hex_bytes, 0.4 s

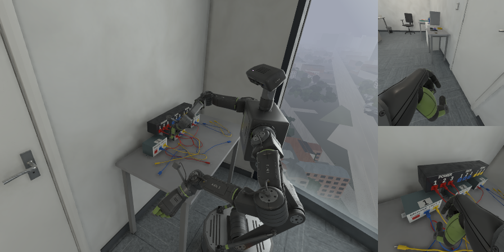R -99 697 1161, -39 92 -8, -13 3 99, 11, tips 17 28 106, 18 65 108, 7 44 74, -10 40 66, -21 39 60. L -104 698 577, -56 77 31, 47 0 88, 12, tips 17 -28 106, 18 -66 108, 7 -44 74, -10 -41 66, -21 -39 60. Base. Camera 1609, 2 46 89, 100 -5 0

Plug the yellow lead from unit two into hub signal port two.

A704A695E89B7F05EEE19800800800800800800800800800800800800800800800800800800800800800E09800800800800800800800800800800800800800800800800800800
